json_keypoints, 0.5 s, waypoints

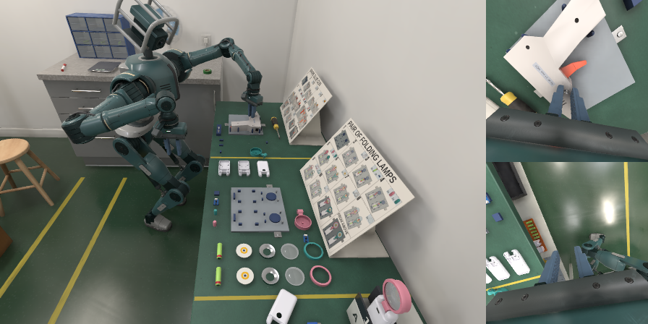R 330 -409 120, 0 1 -100, -98 -19 -1, 29. L 528 117 57, 0 0 -100, -83 56 0, 15. Base. Camera 761 -1130 695, -17 78 -61, 97 24 4
{"right": {"points": [329.6, -410.8, 240.4, 354.1, -404.4, 120.5, 306.0, -413.9, 120.2]}, "left": {"points": [527.8, 117.0, 176.7, 513.2, 127.2, 56.8, 542.0, 107.5, 56.7]}, "base": [0.0, 0.0, 0.000]}

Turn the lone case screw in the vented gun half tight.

{"right": {"points": [329.5, -410.8, 239.9, 353.9, -404.5, 120.1, 305.8, -413.9, 119.8]}, "left": {"points": [527.0, 117.6, 176.4, 511.2, 110.6, 56.4, 543.5, 123.8, 56.4]}, "base": [0.0, -0.1, 0.000]}
